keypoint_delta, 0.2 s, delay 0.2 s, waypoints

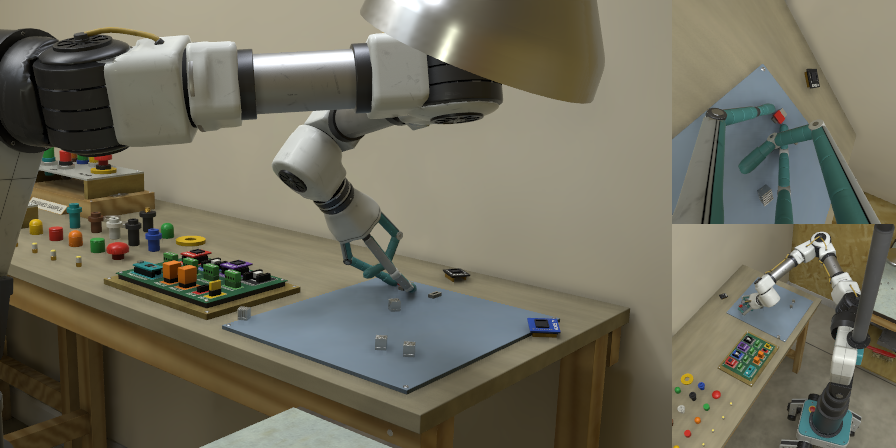R 119 398 1389, 55 71 45, 82 -35 -45, 46, tips 0 -22 199, -38 -22 122, -19 11 200. Base. Camera 418, 0 22 98, 100 -2 0

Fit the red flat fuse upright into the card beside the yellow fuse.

R501500500519492489481509511t500510500i500500500m512492499 B500500500
